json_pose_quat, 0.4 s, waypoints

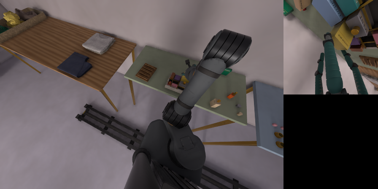R 642 61 142, 74 -1 -68, -68 0 -74, 83. Base. Camera -2 196 753, 42 20 -89, 43 -90 0
{"arm": {"position": [0.642, 0.061, 0.142], "rotation": [0.281, -0.645, 0.650, -0.287], "gripper": 0.083}, "base": [0.000, 0.000, 0.000]}

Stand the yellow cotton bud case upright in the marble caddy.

{"arm": {"position": [0.641, 0.061, 0.117], "rotation": [0.284, -0.645, 0.651, -0.283], "gripper": 0.078}, "base": [0.000, 0.001, 0.000]}
